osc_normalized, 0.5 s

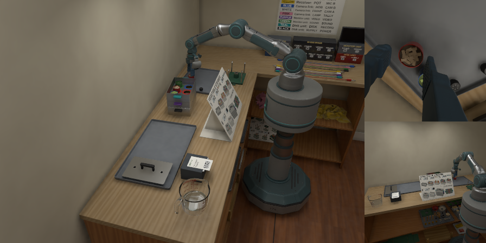R 742 -159 68, 0 0 -100, -58 82 0, 58. Base. Camera 160 1872 1116, 26 -78 -58, -96 -29 -3

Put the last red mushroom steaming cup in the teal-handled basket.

[0.003, -0.011, -0.200, 0.000, 0.000, 0.000, -0.28, 0.000, 0.000, 0.000]
